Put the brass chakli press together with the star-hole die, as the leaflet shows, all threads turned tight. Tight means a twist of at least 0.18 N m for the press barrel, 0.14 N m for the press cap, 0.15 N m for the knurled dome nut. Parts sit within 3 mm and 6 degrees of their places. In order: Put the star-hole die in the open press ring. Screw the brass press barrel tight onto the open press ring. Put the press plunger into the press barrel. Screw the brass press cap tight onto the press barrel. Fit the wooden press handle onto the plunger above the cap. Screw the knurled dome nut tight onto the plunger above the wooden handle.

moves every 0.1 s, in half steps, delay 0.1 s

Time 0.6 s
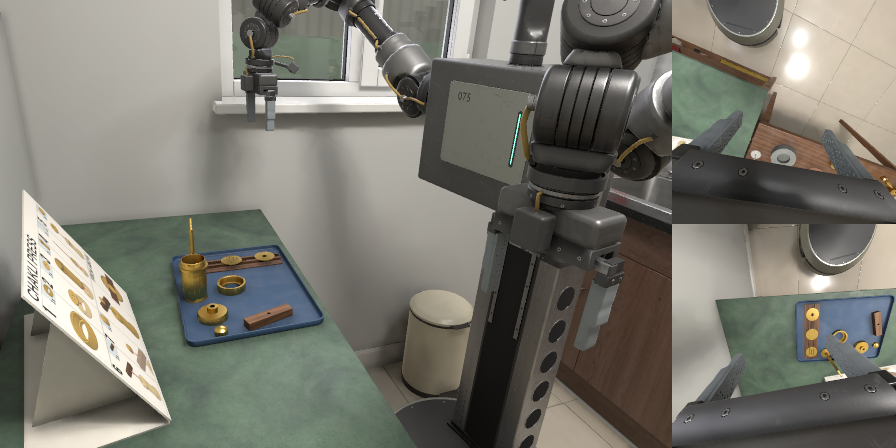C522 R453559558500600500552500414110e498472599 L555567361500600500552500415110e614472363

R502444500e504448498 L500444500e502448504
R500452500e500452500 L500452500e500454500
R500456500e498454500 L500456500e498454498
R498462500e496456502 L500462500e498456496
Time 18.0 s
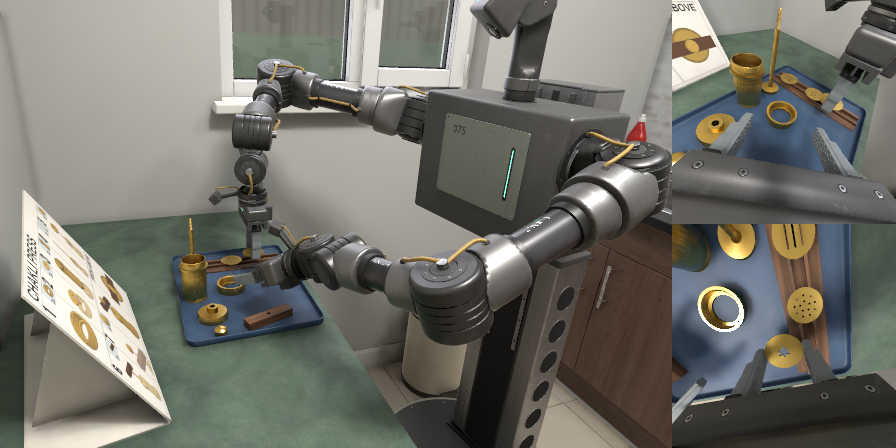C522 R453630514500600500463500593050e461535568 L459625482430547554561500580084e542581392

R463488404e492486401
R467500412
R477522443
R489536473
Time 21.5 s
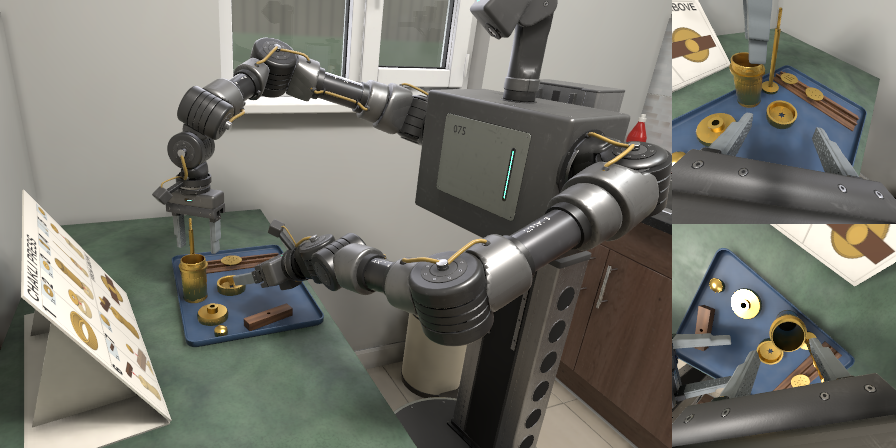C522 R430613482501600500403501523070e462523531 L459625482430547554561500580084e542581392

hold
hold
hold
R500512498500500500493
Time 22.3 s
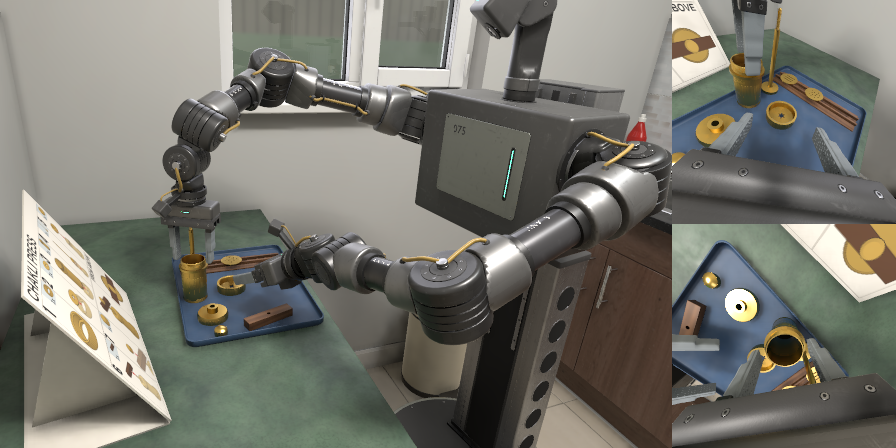C522 R428619481500600500401500514063e462528529 L459625482430547554561500580084e542581392

R500504500
hold
R500500500500500500482
hold
hold
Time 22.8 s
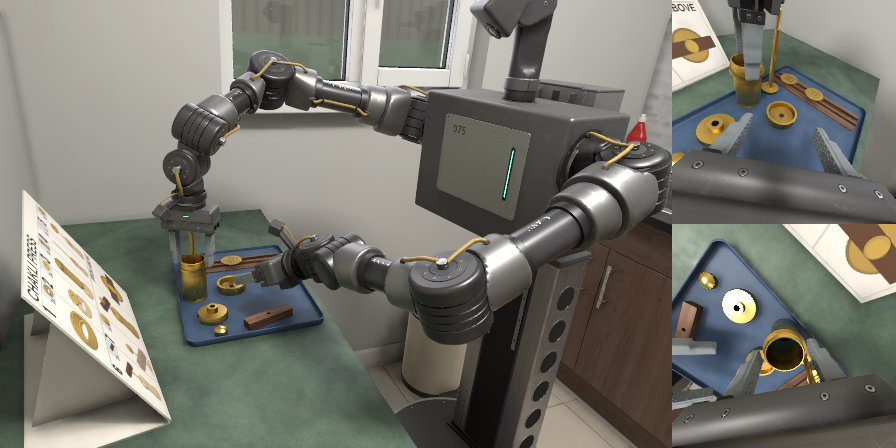C522 R428621481500600500401500514063e461529529 L459625482430547554561500580084e542581392

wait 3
R500500500500500500490
hold
hold
R502484500500480500500
R504468502500458500500e504478506
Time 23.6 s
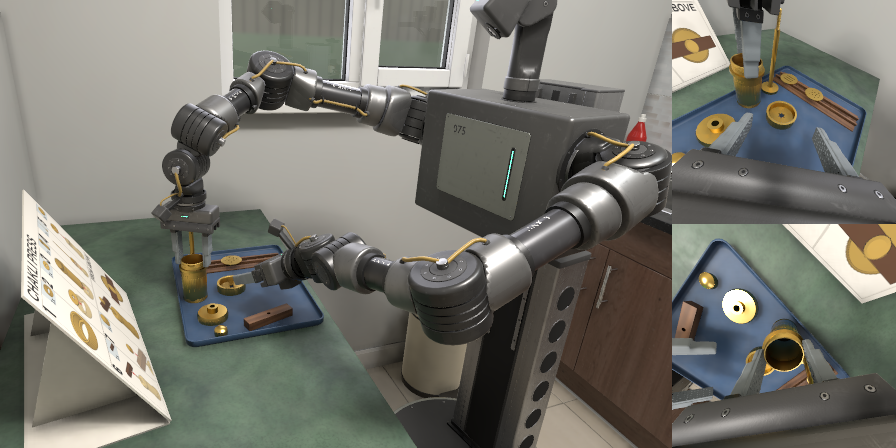C522 R428621481500600500401500514051e461529529 L459625482430547554561500580084e542581392

R519456511500432502500e505464526
R539456522500416502500e504460542 L500500502500500502497
R558464535500406500500 L485512513
R566470540500402498500e502470564 L469526524
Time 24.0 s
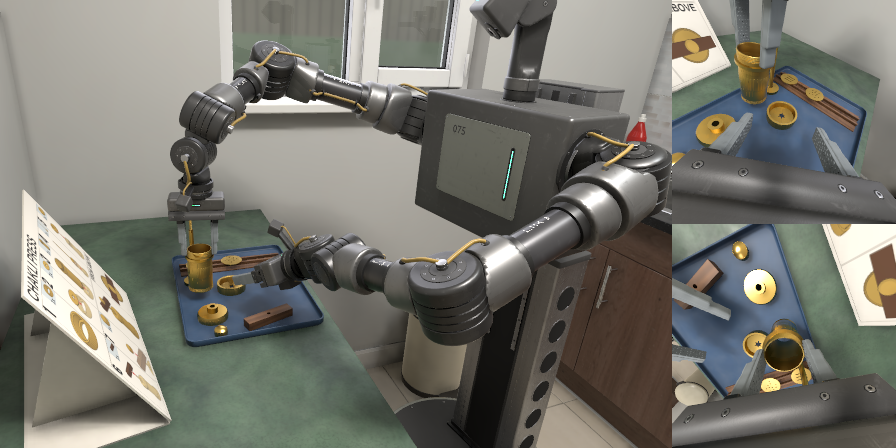C522 R432614484499600500405499470051e462524533 L459625482429546554561500580084e542581392

R568480542500404498500 L452540535
R562486538500408500500 L446546541
R545502527500422500500 L448544539
R525514513500440500500 L458540534
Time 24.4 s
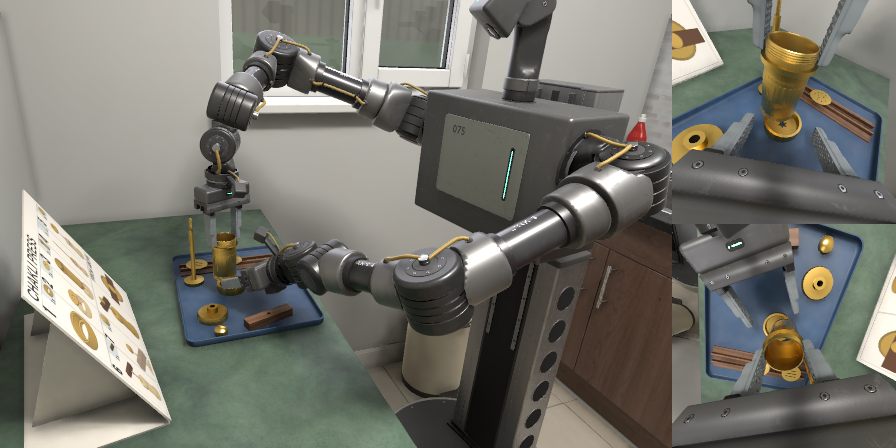C522 R444611491500600500439500420051e463518545 L450633489430546554561500579081e539585402

R508518504502466498500 L469530524
L477522517500500500476
R500500498500498500500 L487512509
hold
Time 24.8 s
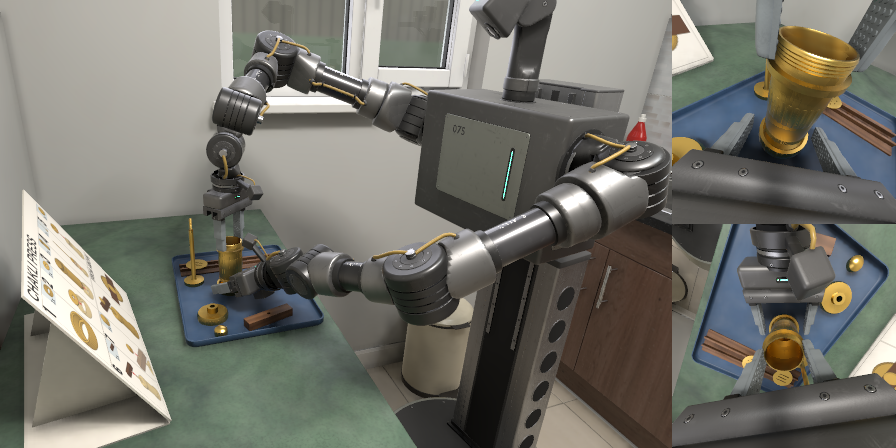C522 R446614492501600500457501410051e462518546 L444638493430546554561500579081e536588413

L502498500
hold
hold
hold
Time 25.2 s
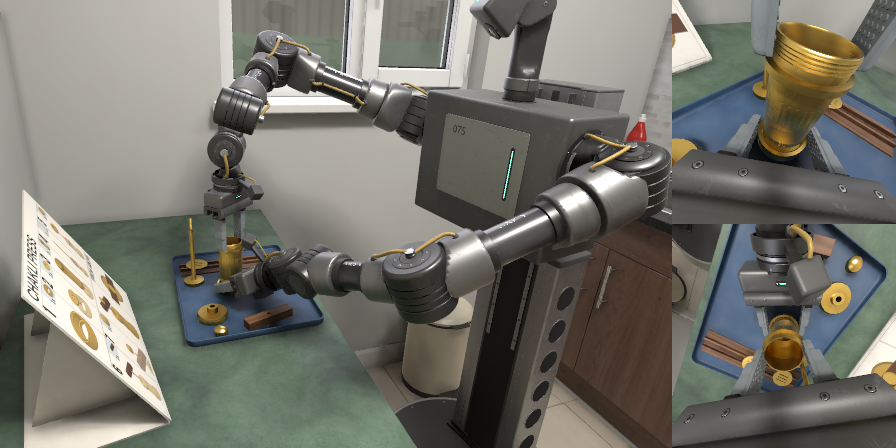C522 R446614492500600500457500410051e462518546 L444639494430546554561500579064e536588414

L500498500500500500490
hold
L502498500
hold
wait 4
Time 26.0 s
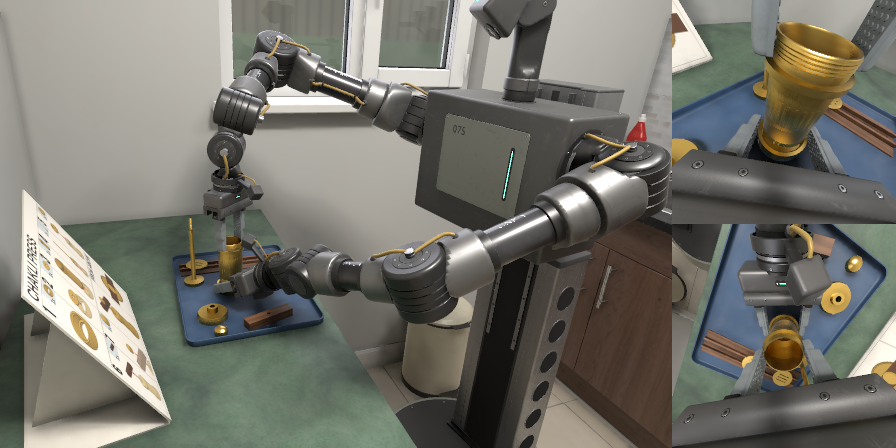C522 R446614492500600500457500410051e462518546 L444639494430546554561500579063e536588414

hold
R502496500
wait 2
R502506500
R502516502
R502522502
R502520500
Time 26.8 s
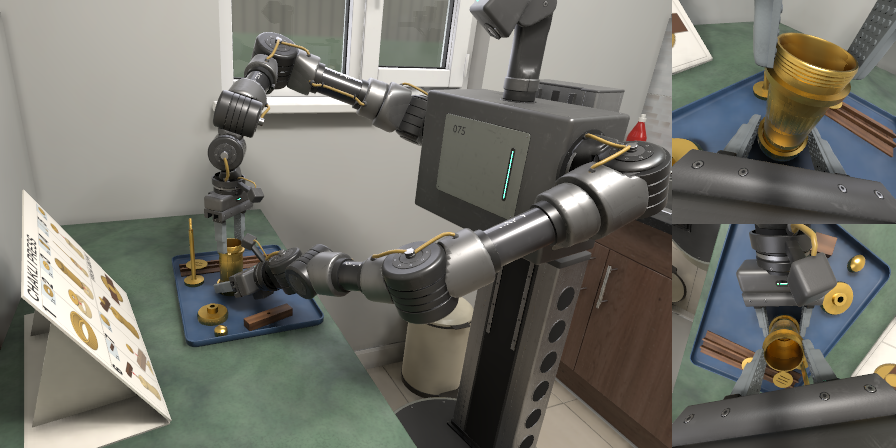C522 R446616492500600500457500410051e462519546 L444639494430546554561500579063e536588414

R502512500
hold
hold
R502504500500546500500
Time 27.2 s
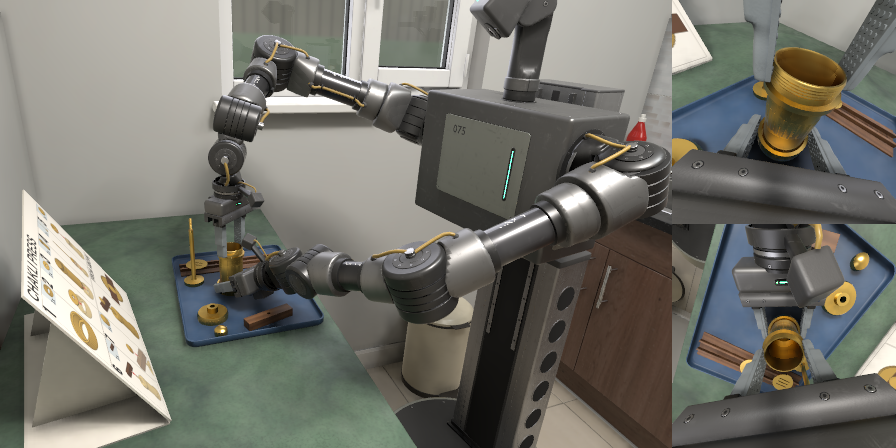C522 R446618492500600500457500410051e462521546 L444639494430546554561500579063e536588414

R502504498500594500500
R502504498500626500500
R502504498500632498500
R500504498498632498500e494522506
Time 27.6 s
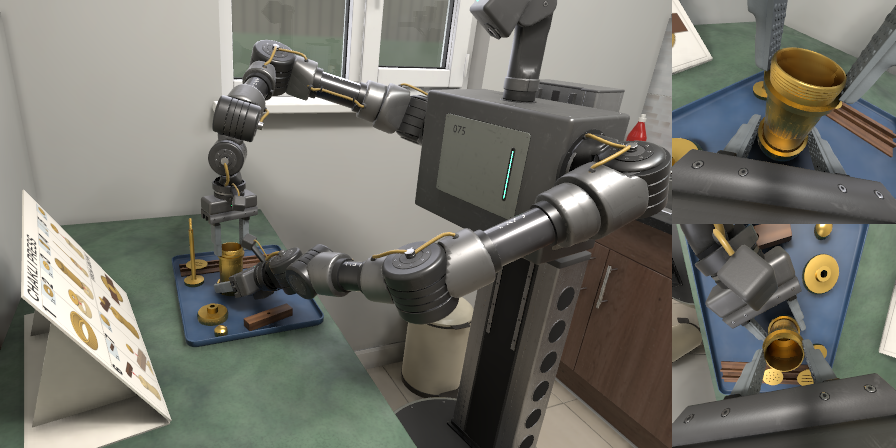C522 R446618492500600500415500447051e461523546 L444639494430546554561500579063e536588414

R500504498498634500500 L500496500
R500504498500632500500
R500504498500632500500 L500496500
R500504500500632500500e498510502
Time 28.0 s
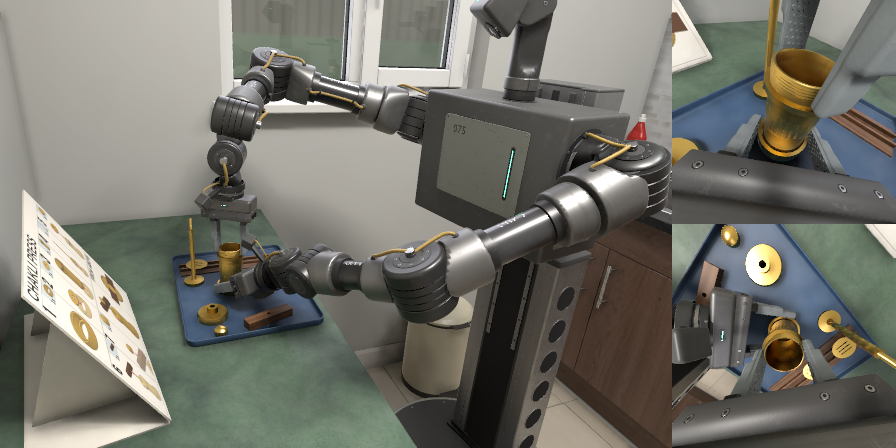C522 R446618492500600500404500528051e460527547 L444639494430547554561500579063e536588414

R500504500498632500500e500500502
R500504500500632500500
R502504500500632500500e500500498
R502504500500632500500e500502500
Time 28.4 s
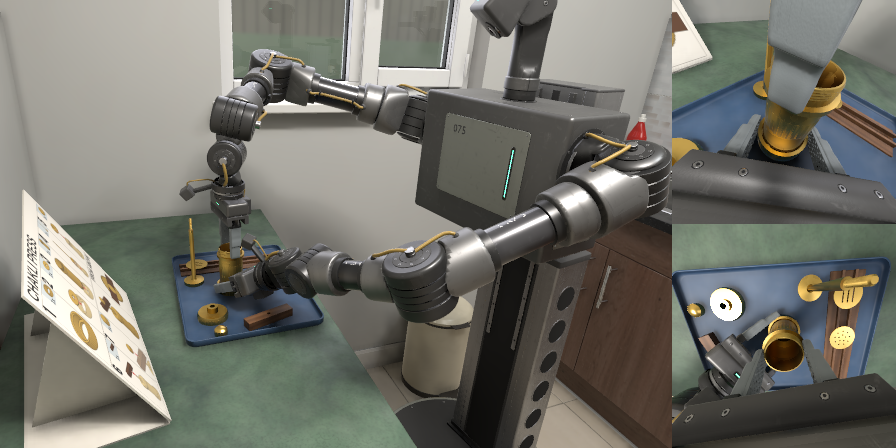C522 R446618492500600500457500590051e460528548 L444639494430547554561500579063e536588414

R502504500500632500500
R502504500500632500500e500500500
R502504500498632498500e500500502
R502504502498632500500
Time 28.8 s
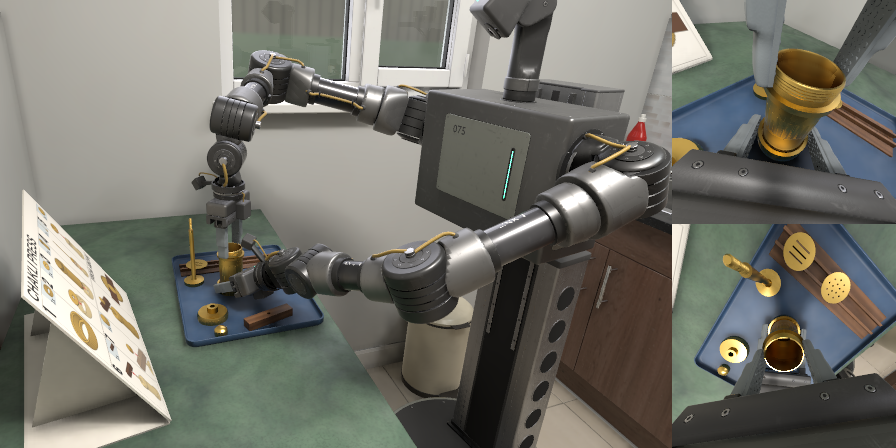C522 R446618492500600500538500592051e460529548 L444639494430547554561500579063e536588414

R502504500500632500500e500500500
R502504500500634500500
R502504500500632500500e500500500
R502504500500632500500e500498500
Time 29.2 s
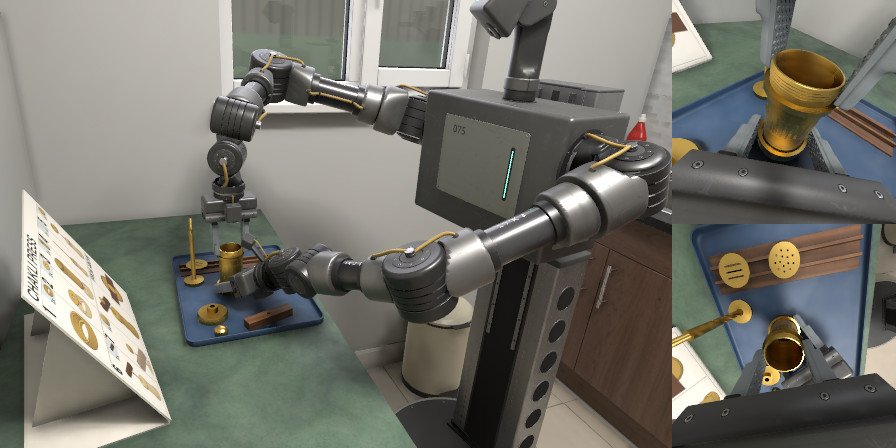C522 R446618492500600500595500533051e460528548 L444639494430547554561500579063e536588414

R502504500498632498500
R502504500498632498500e500502502
R502504500500632500500e500500500
R502504500500632500500
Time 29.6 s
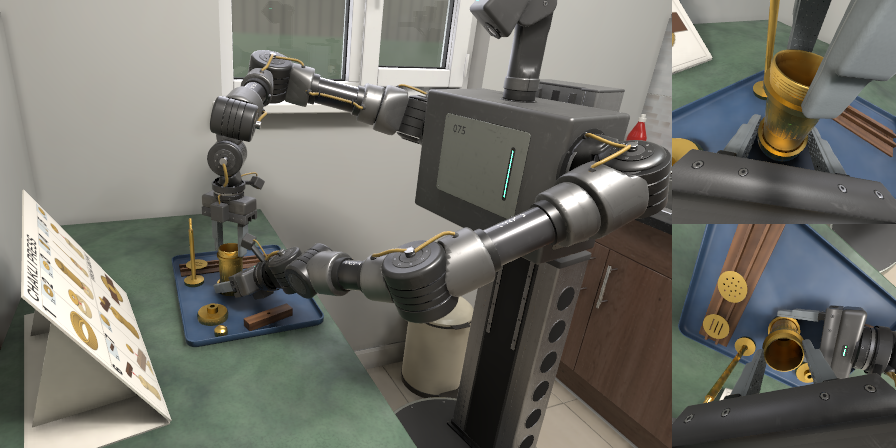C522 R446618492500600500588500452051e460529548 L444639494430547554561500579063e536587414

R504502500500626500500e498510502
R502504500498588498500
hold
hold
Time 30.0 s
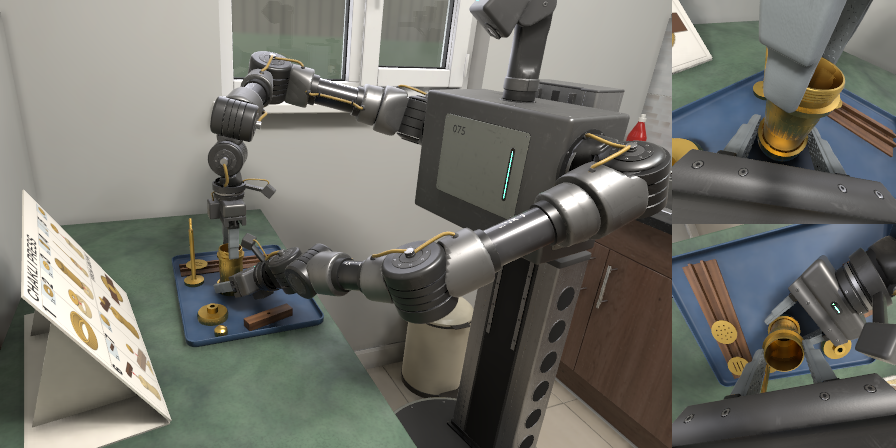C522 R446618492500600500537500407051e459529548 L444639494430547554561500579063e536588414

hold
R502502500500500500511
R502498498500492500500
R502498498500454500500
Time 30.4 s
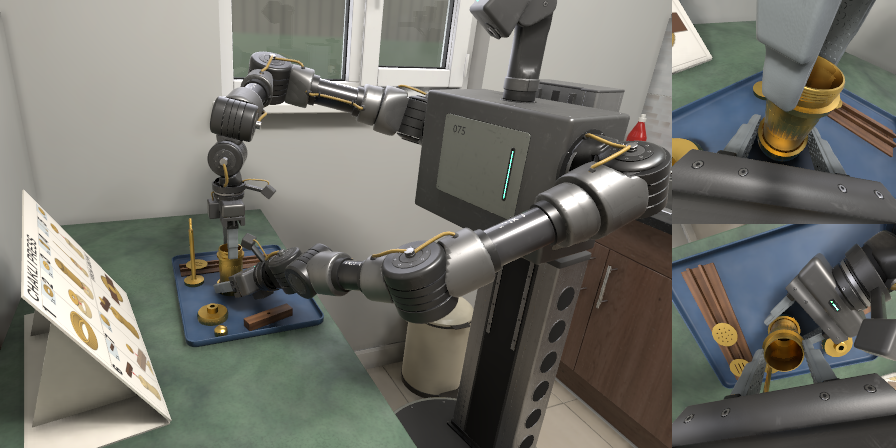C522 R446618492500600500536500407058e459529548 L444638494430547554561500579063e536588414

R500496500500408500500e504482496
R502498500500378500500
R502498500500368500500
R502498500500366500500e504480492
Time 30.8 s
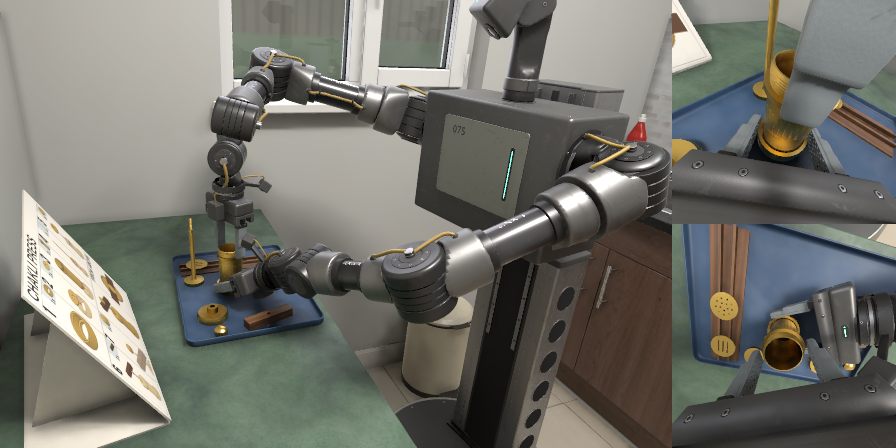C522 R446618492500600500581500441062e460527548 L444639494430547554561500579063e536588414

R500498500500364500500
R500498500500366500500
R502500500500366500500
R502498500500366500500
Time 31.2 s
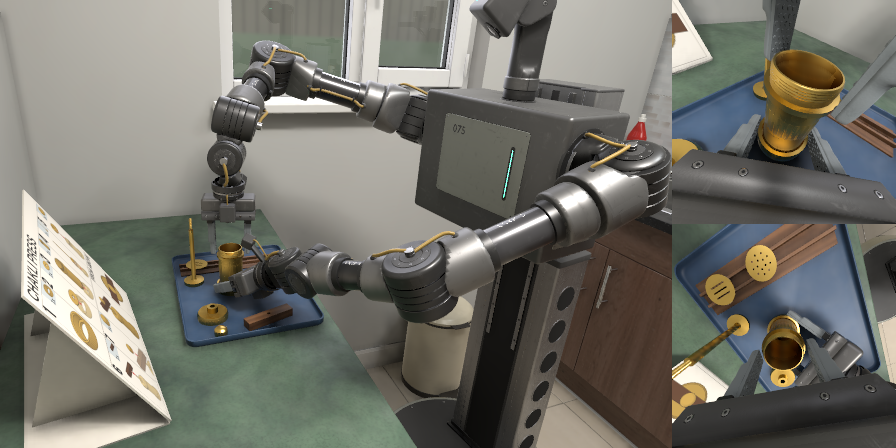C522 R446618492500600500597500523062e461524546 L444639494430547554561500579063e536588414

R502498500500366502500
R502498500500366502500e500502500
R502500500500368502500
R500500500500368500500
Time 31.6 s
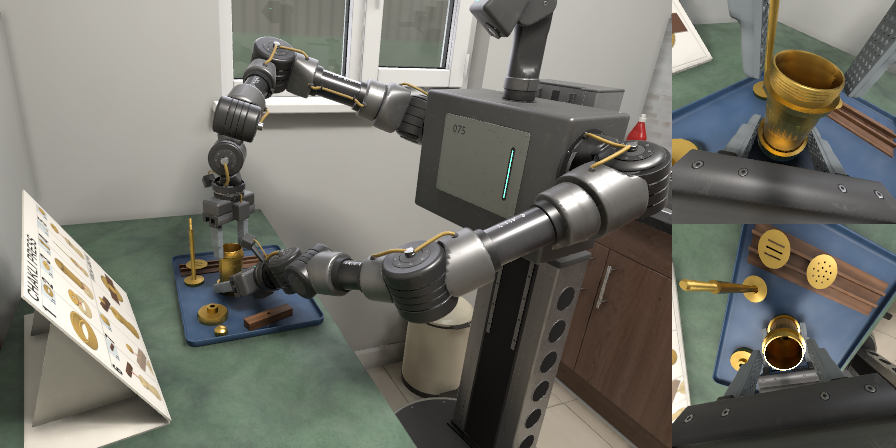C522 R446618492500600500546500589062e461522546 L444639494430547554561500579063e536588414

R500498500500368500500e498506500
R502498500500366500500
R502498500500366500500e498506502
R502500500500366502500
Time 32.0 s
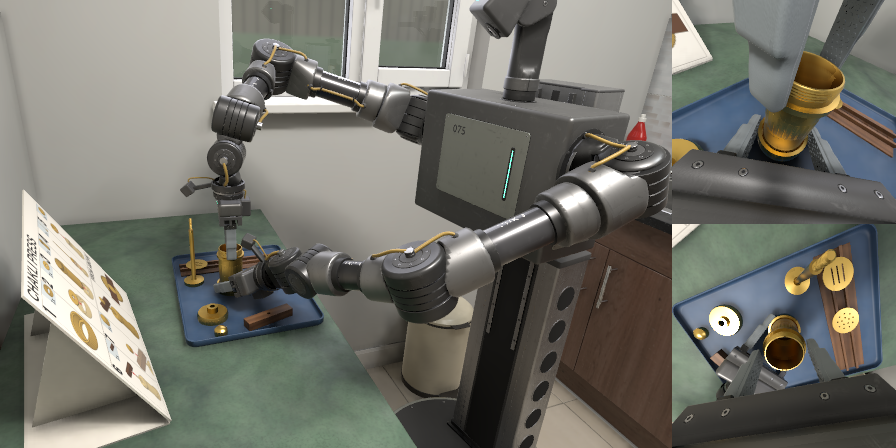C522 R446618492500600500463500593062e461523546 L444639494430547554561500579063e536588414

R502498498500366502500
R502498498500366502500e500502502
R500498500500368500500
R500500502500368500500e498508504
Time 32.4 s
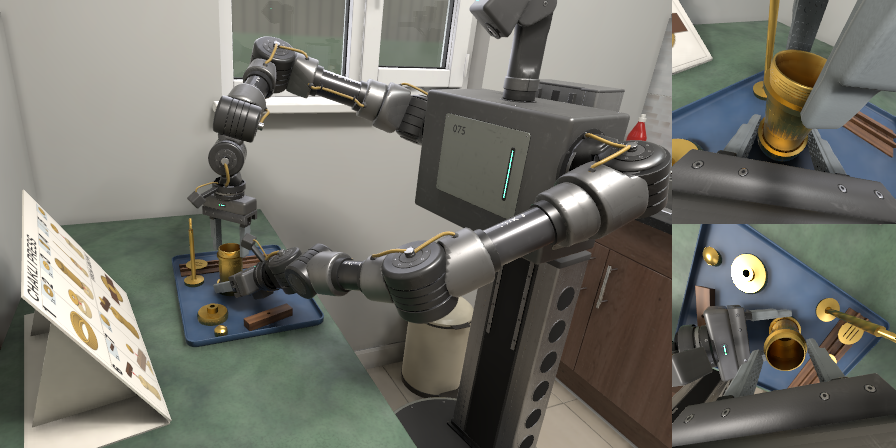C522 R446618492500600500406500533062e461522546 L444639494430547554561500579063e536588414

R500500500500374500483e498506502
R502500500500414500500
R502500500500460500500
hold
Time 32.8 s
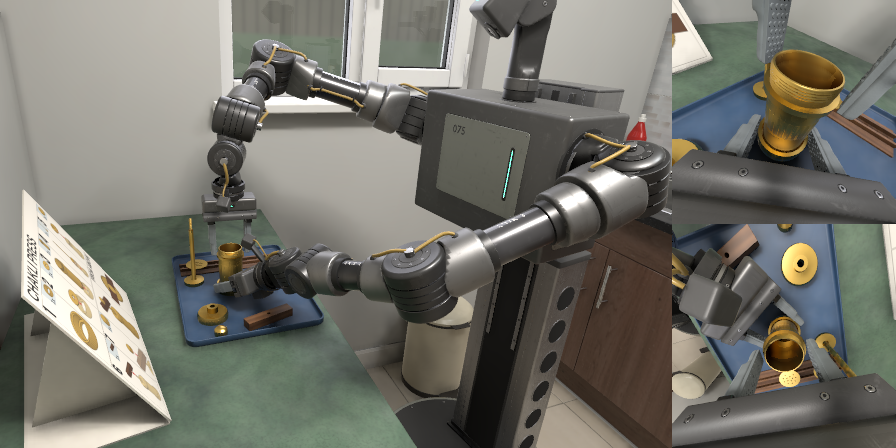C522 R446618492500600500406500466054e461523546 L444639494430547554561500579063e536588414

R502498500
hold
R502498500500508500500
R502500500500548500490
R502502500500592500500
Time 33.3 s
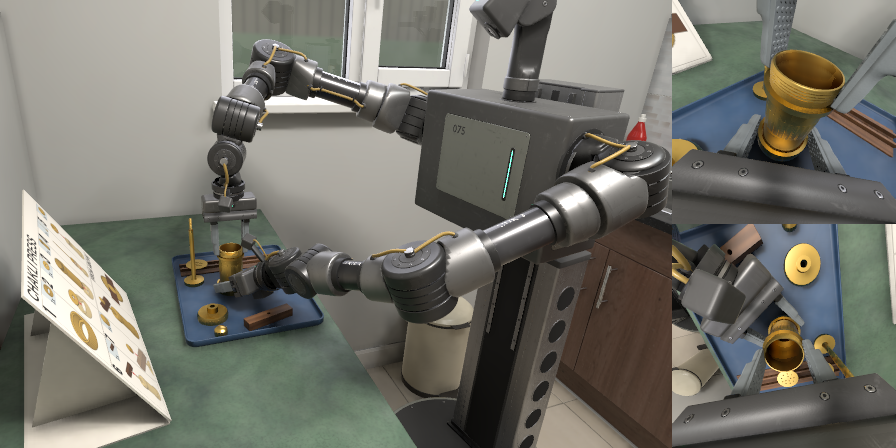C522 R446618492500600500406500465051e461523546 L444639494430547554561500579063e536588414

R502504500500624500500
R502504500500630500500
R502506500500634500500e496518504
R502506500500634498500
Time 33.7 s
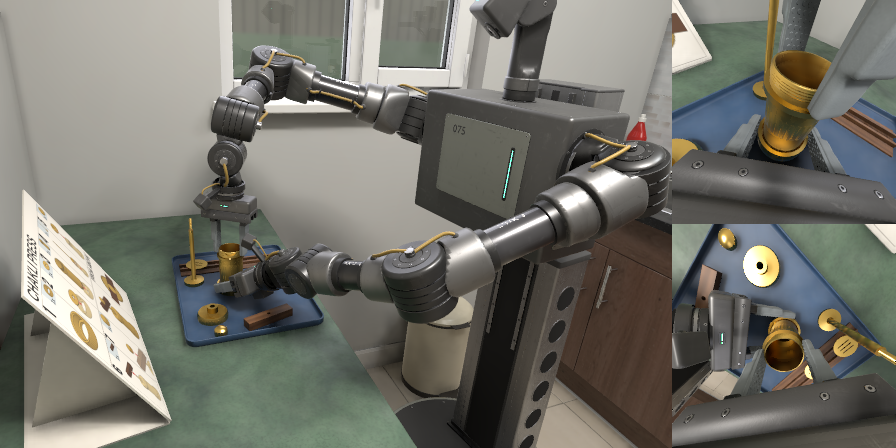C522 R446618492500600500405500532051e460527548 L444639494430547554561500579063e536588414

R502506500500634498500e500502498
R502506500500632498500
R504506500500634498500e498506500
R504504500500634498500e498504498
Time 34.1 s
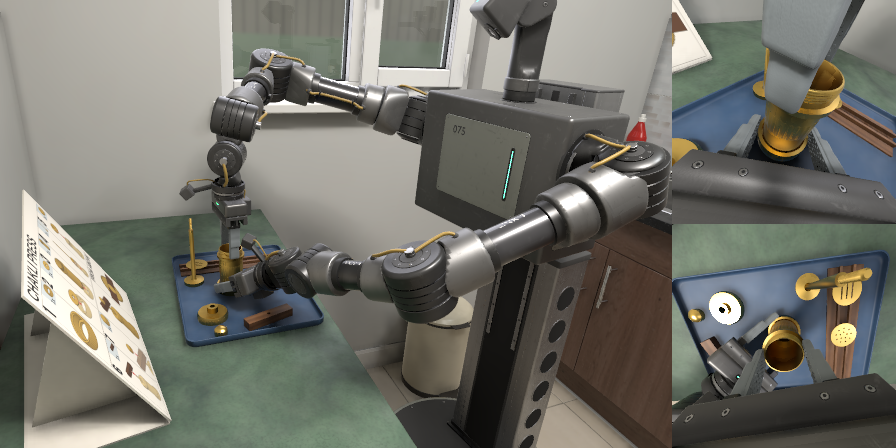C522 R446618492500600500462500593051e460528548 L444639494430547554561500579063e536588414

R504504500500632498500e500500498
R504506498500634498500e500502498
R502504498500634498500e500500498
R502504498500634498500
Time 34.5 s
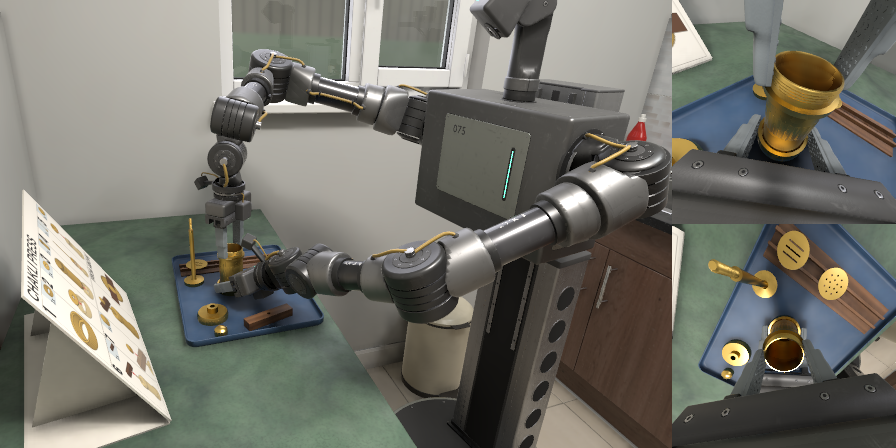C522 R446618492499600500545500589051e460528548 L444639494430547554561500579063e536588414

R502504498498634498500e500502500
R502504498498634500500e500500500
R502504498498632500500
R502504498500632498500e498504496
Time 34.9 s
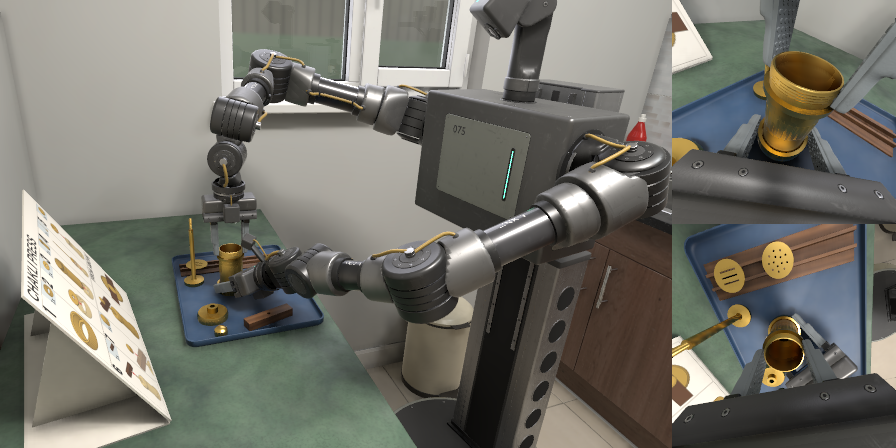C522 R446618492500600500597500524051e460528548 L444639493430547554561500579063e536588414

R502504498498634498500e500500498
R502504498498634498500
R502504498500634500500
R500504498498626498500e498512502
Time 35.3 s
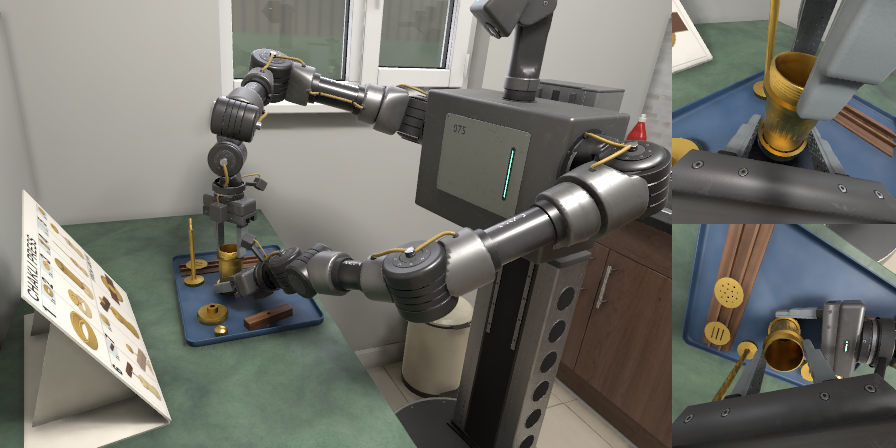C522 R446619492500600500582500443051e460528548 L444639493430547554561500579063e536588414

R500504498498586500500
R500504498498540500500
hold
hold
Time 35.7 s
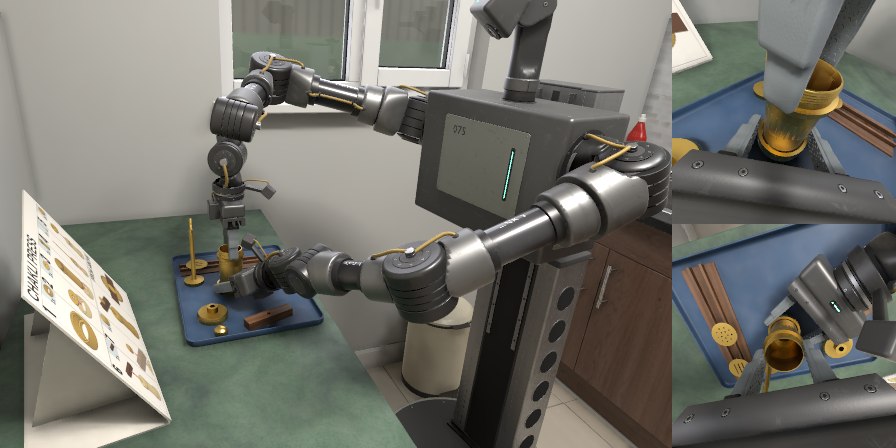C522 R446619492500600500536500407051e459529548 L444639493430547554561500579063e536588414

hold
R502500498498500500511
R500498498500492500500
R500498498500452500500
R502498498500406500500e504482496
R502498500498376500500
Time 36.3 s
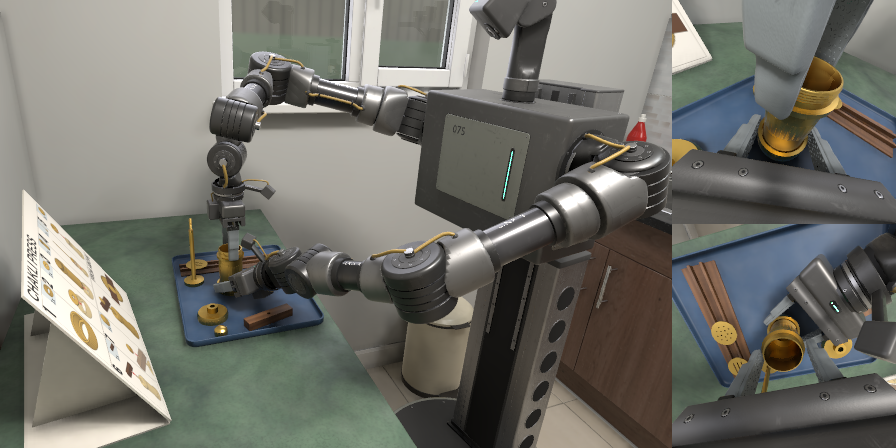C522 R446619492500600501544501410062e459529548 L444638494430547554561500579063e536588414

R502496498498368500500
R502498500500366500500e504480494
R502498500500366500500
R502498500500366500500
